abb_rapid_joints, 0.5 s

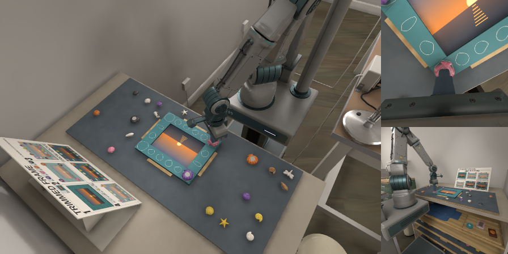R joints -47 17 -57 141 28 33 -3, 368 -27 55, 1 1 -100, -50 -87 -1, 0. Torso joints 495. Base. Camera 817 228 864, -45 -37 -82, -59 81 -4
MoveAbsJ [-46.8,17.0,-57.2,140.5,27.7,32.9,-2.9], vmax, fine, tool0;
g_MoveTo 0.0;
Set_torso [495.4];
Set_base [0.0,0.0,0.0];

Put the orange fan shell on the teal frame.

MoveAbsJ [-59.9,10.7,-65.7,139.7,17.2,36.8,5.0], vmax, fine, tool0;
g_MoveTo 40.0;
